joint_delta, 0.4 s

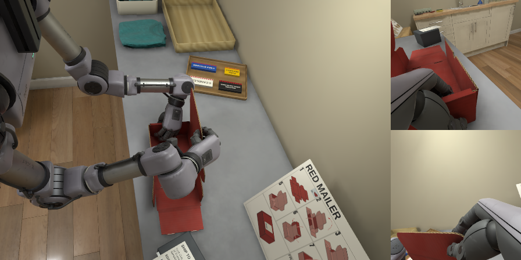R joints 2 -10 118 44 -72 13, 491 -35 276, 2 86 -50, 98 7 17, 0, tips 14 41 124, 21 53 125, 5 51 126, -11 49 122, -28 47 109. L joints 19 -4 68 34 -108 -75, 386 148 28, -44 4 -90, 1 100 4, 9, tips 17 -34 124, 21 -54 123, 5 -62 123, -12 -59 121, -32 -63 109. Torso joints 678. Base. Camera 295 -524 986, 21 56 -80, 98 -18 12

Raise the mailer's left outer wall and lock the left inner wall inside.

R495496502495495501500t501534482i498478489m500489495r500493496l500498499 L509501446508516499491t500485495i500504499m500499501r500501500l500501500 T498 B500500500
